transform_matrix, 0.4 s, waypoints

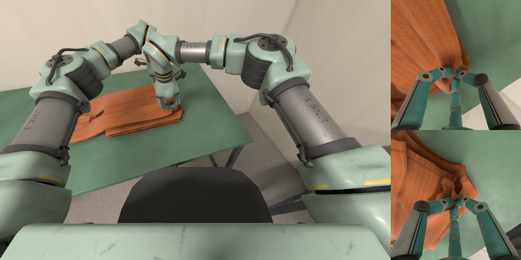R 538 113 881, 13 4 -99, -94 -31 -14, 4, tips 0 -14 144, 8 1 146, -8 0 146. L 715 172 881, 26 -3 -96, 92 32 24, 4, tips 0 5 146, 11 -7 144, -10 -7 146. Base. Head 0 52. Camera 102 1 1274, 61 0 -79, 0 -100 0
right matrix: 0.316 -0.939 0.133 0.538 -0.949 -0.313 0.045 0.113 0.000 -0.140 -0.990 0.881; gripper: 0.004; thumb: 0.000 -0.014 0.144; index: 0.008 0.001 0.146; middle: -0.008 0.000 0.146
left matrix: -0.303 0.916 0.262 0.715 0.946 0.322 -0.029 0.172 -0.111 0.239 -0.965 0.881; gripper: 0.004; thumb: 0.000 0.005 0.146; index: 0.011 -0.007 0.144; middle: -0.010 -0.007 0.146
base: 0.000 0.000 0.000
head: 0.000 0.909

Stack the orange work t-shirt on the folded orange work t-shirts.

right matrix: 0.317 -0.943 0.103 0.538 -0.949 -0.315 0.030 0.112 0.004 -0.107 -0.994 0.855; gripper: 0.038; thumb: 0.000 0.012 0.126; index: -0.030 -0.017 0.108; middle: 0.030 -0.017 0.109
left matrix: -0.305 0.919 0.249 0.714 0.946 0.322 -0.030 0.170 -0.108 0.226 -0.968 0.855; gripper: 0.039; thumb: 0.000 -0.026 0.122; index: -0.023 0.013 0.114; middle: 0.026 0.015 0.111
head: -0.003 0.908
